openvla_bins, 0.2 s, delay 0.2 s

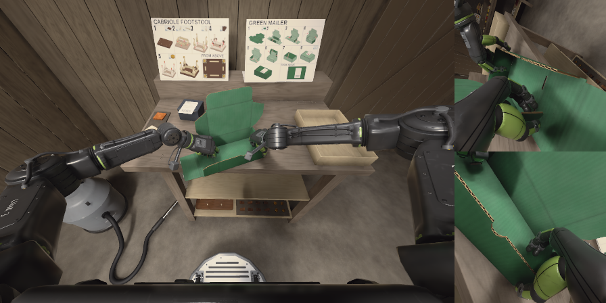R 146 -12 689, 27 48 84, -48 -68 55, 55, tips 16 12 124, 24 82 125, 6 82 125, -10 40 67, -21 39 60. L -85 13 683, 2 27 96, -100 -3 3, 16, tips 15 -31 125, 24 -62 125, 6 -62 125, -10 -40 66, -22 -39 60. Base. Head 0 49. Camera 1409, 0 -66 -75

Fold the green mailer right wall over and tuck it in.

127 128 130 128 128 128 143 127 128 128 128 128 128 128 128 128 128 128 128 128 128 128 128 128 128 128 128 128 44 128 128 128 128 128 128 128 128 128 128 128 127 128 128 128 128 128 128 128 128
